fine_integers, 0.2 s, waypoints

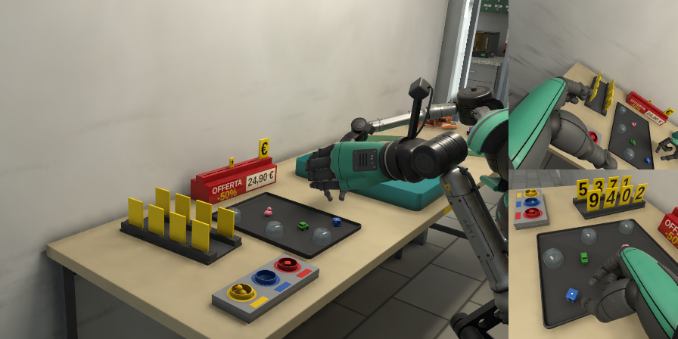R 399 -423 926, -9 52 -85, 99 17 0, 9, tips 15 30 125, 15 63 126, 7 44 74, -10 40 66, -21 39 60. L 512 88 1190, -13 -89 -43, -99 11 5, 96, tips 15 12 123, 21 -106 124, 4 -106 125, -13 -107 122, -28 -104 102. Base. Camera 748 994 1480, -8 -94 -32, -100 7 5
39921,-42272,92631,-17207,-20457,-4960,854,1474,2999,12461,1540,6321,12574,659,4384,7412,-966,3996,6588,-2115,3929,5954,51197,8775,119019,14420,-15656,8502,9600,1504,1196,12310,2112,-10564,12424,398,-10617,12530,-1257,-10692,12153,-2812,-10437,10222,0,0,0

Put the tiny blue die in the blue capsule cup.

39924,-40040,91095,-17217,-20451,-4959,1915,1481,2276,12459,1451,7049,12576,658,4378,7414,-968,3997,6591,-2149,3932,5912,51214,8789,119005,14418,-15656,8506,9600,1503,1195,12310,2112,-10563,12425,398,-10616,12531,-1257,-10692,12153,-2812,-10437,10222,24,15,1
